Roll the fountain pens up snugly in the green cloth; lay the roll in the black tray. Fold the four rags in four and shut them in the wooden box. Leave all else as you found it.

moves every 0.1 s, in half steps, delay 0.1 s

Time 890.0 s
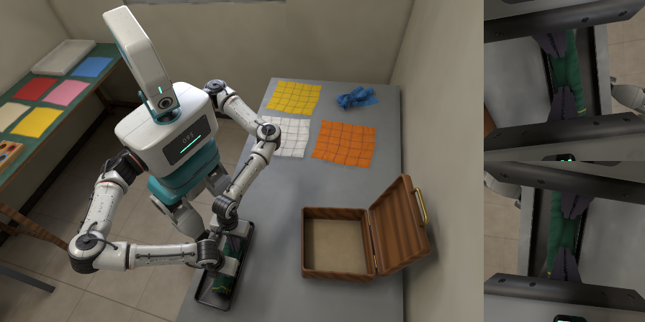C551 R454760329503599510596500471003e383666316 L461761352498600491404500529003e500690424

R498504500 L498502500
R496504501 L496502501
R491502502 L493502503
R489502504 L491500504
R487504503 L489500504
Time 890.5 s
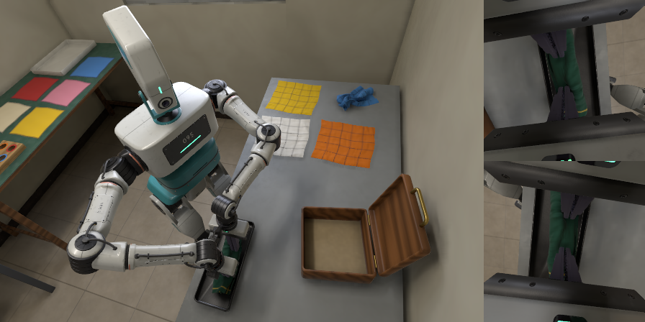C551 R453761330503599510596500471003e382666316 L460761352498600491404500529003e500691424

R487502505 L487500503
R487502505 L487500503
R487502503 L487500503
R487500503e486510497 L487502503
R487500503e484514497 L487502505
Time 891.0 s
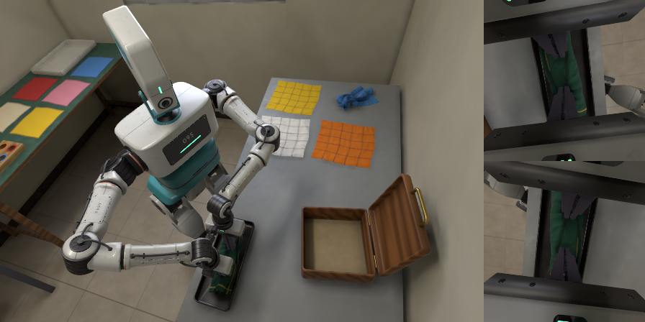C551 R450761331503599510596500471003e379666316 L457761353498600490404500529003e499691423

R487502503 L487500503
R489502504 L489500504
R493500503 L493500503
hold
hold
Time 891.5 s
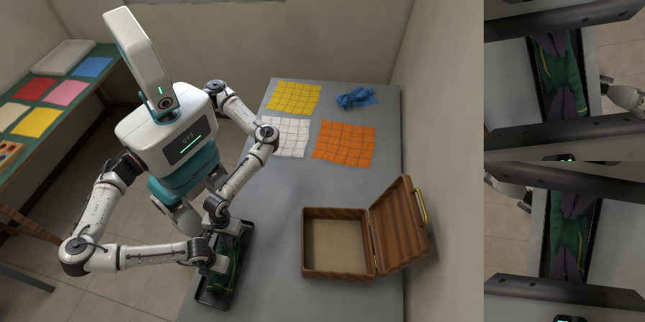C551 R447761332503599510596500471003e375668315 L454761354498600490404501529003e498691422

hold
hold
hold
hold
R500496500 L500496500
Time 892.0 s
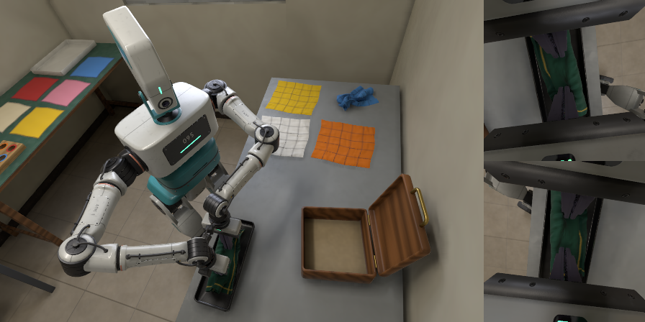C551 R447761332503599510596500471003e375668315 L454761354498600491404500529003e498691423

R500492500 L500490500
R500486500 L500486500
R500482500 L500482500
R500480500 L500480500
R500480498500500500540 L500482500500500500540
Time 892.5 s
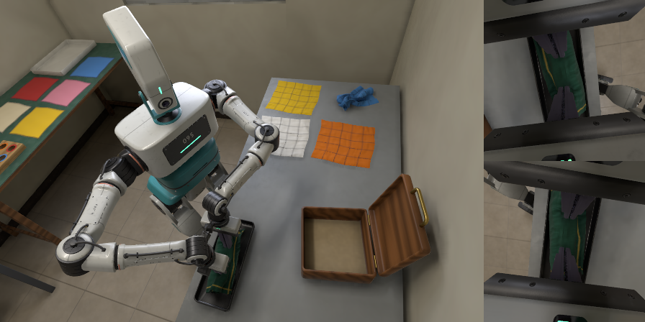C551 R447758332503599510596500471003e375667315 L454757354498600490404500529003e498690422

R505484497500500500540 L505484497500500502540
R509486496500500500540 L511486494500500500540
R516490493500500500540 L516490493500500500540
R520492492500500500540 L518492492500500500540e502488500
R520498494500500500540 L520498494500500500540
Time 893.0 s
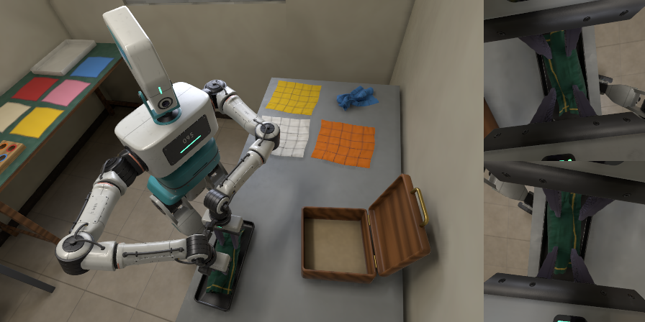C551 R450754330503599510596500471043e375666315 L457754353497599490404500529053e499688423

R515502495500500500540 L515502495500500500540
R511504496500500500540 L511504496500500500540
R509502496500500500536 L507502497500500500523
R504506499 L504506499
R500510500 L502510500
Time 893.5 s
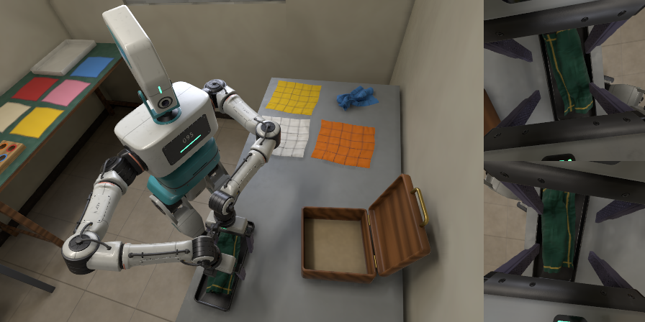C551 R453754329503599510596500471126e380666316 L460754352497600491404500529126e500687423

R498518500 L500518500
R500524500 L500522500
R500526500 L500526500
R500526500 L500528500
R500526500 L500526500
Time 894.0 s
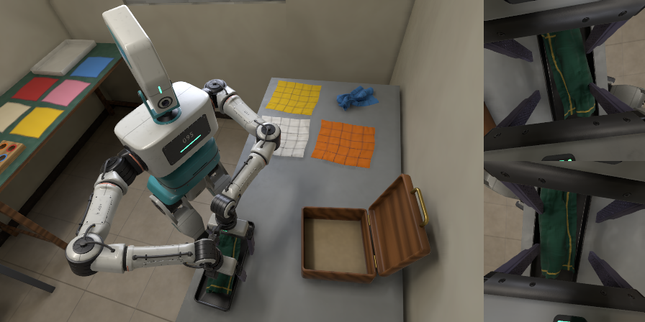C551 R453760329503599510596500471126e380668315 L460760352497600491404500529126e500690423

R502522498 L502522498
R505514497 L504516499
R507510497e510498502 L509514498
R511506496 L513514497
R515500495 L519512496
